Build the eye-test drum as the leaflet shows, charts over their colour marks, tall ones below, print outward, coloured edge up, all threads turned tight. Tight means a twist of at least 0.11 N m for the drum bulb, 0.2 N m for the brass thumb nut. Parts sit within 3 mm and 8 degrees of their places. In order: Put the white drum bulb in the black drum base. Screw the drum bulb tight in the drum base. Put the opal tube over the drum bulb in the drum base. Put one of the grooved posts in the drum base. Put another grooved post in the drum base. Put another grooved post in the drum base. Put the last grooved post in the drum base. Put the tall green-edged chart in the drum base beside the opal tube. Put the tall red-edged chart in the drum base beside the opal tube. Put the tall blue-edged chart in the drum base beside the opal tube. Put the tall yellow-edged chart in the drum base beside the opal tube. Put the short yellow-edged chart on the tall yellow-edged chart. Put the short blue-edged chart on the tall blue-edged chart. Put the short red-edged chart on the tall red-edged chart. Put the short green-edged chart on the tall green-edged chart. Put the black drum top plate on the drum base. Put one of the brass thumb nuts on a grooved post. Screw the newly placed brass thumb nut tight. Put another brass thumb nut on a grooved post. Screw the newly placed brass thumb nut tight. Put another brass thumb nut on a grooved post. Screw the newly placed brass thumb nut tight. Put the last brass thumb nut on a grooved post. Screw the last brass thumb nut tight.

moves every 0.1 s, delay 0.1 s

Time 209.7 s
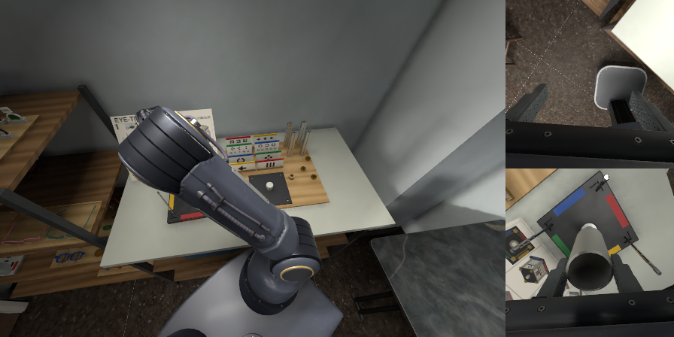C553 R433643354500600499467499406055e471549295 L363611259500600500574500568110e417537204 E458552

R502532500
R501526499
R501519500
R501509499
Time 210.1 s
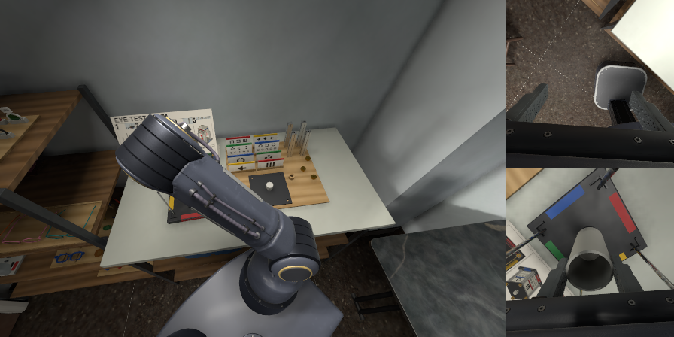C553 R433656354500600499467499406055e466554298 L363611259500600500574500568110e417537204 E458552

hold
hold
R501499500
hold
R502501500
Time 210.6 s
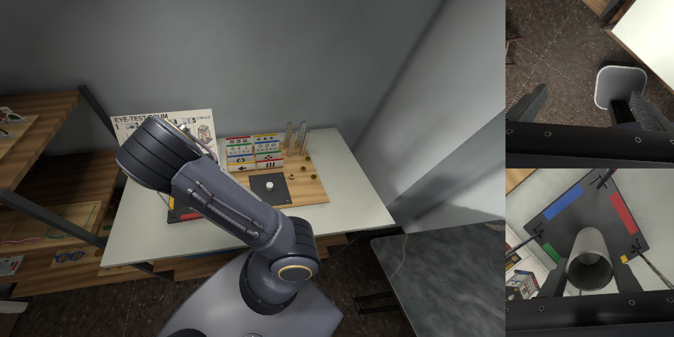C553 R433659354500600499467499406055e465555299 L363611259500600500574500568110e417537204 E458552

R502502501
R502504501
R501504500
R501505499
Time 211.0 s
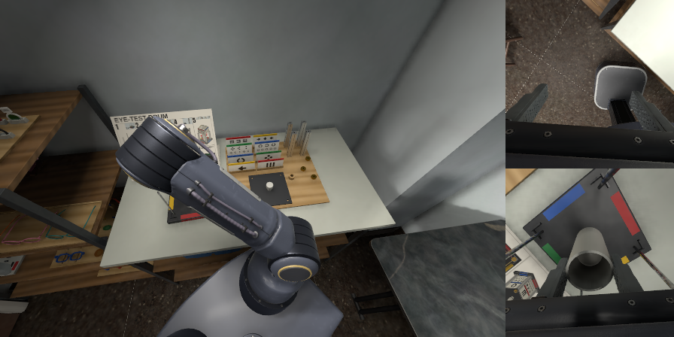C553 R433660355500600499467499406055e465555299 L363611259500600500574500568110e417537204 E458552

R501505499
R502503500
R502501500
hold
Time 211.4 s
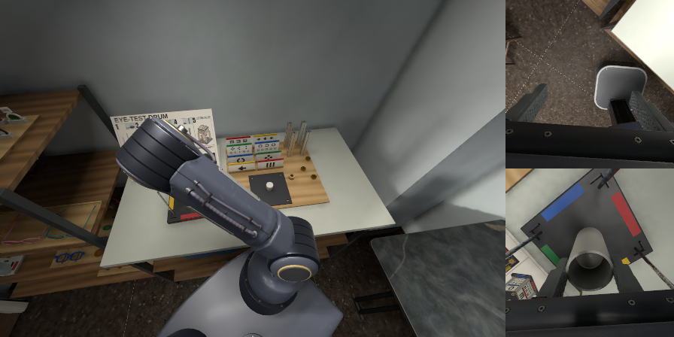C553 R433662354500600499467499406055e464556300 L363611259500600500574500568110e417537204 E458552

hold
R501500500500500500517
hold
hold
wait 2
